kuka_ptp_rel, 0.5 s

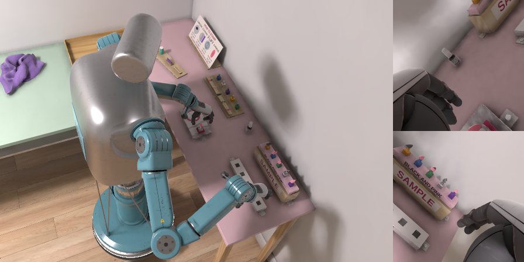R joints -21 54 35 129 56 -76 14, 364 -436 1003, 0 0 -100, 100 0 0, 96, tips 15 -12 123, 24 105 124, 6 106 125. L joints 18 15 -48 120 -4 -88 39, 387 48 883, 0 0 -100, -98 20 0, 52, tips 16 -8 125, 18 -89 127, 4 -61 114. Torso joints 365. Base. Camera -157 -846 2213, 30 51 -80, 91 -40 9

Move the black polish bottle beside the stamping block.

L: GRIP(95.7)
L: SET_thumb({thumb_x 0.0, thumb_y 4.4, thumb_z -0.7})
L: SET_index({index_x 0.9, index_y -0.9, index_z -0.8})
L: SET_middle({middle_x 0.9, middle_y -9.7, middle_z 0.2})
